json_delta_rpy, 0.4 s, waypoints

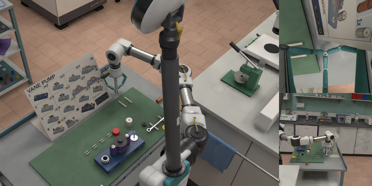R 685 -321 8, 0 0 -100, 78 -62 0, 11, tips 0 -12 167, 10 6 167, -10 6 167. Camera -281 596 1375, 45 -53 -72, -73 -68 5

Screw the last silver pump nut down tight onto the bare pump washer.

{"arm": {"position": {"x": -7.8, "y": -5.7, "z": 18.6}, "grip": 0.05, "thumb": {"thumb_x": 0.0, "thumb_y": 0.6, "thumb_z": -0.4}, "index": {"index_x": -1.0, "index_y": 0.0, "index_z": 0.3}, "middle": {"middle_x": 0.5, "middle_y": -0.3, "middle_z": 0.5}}}
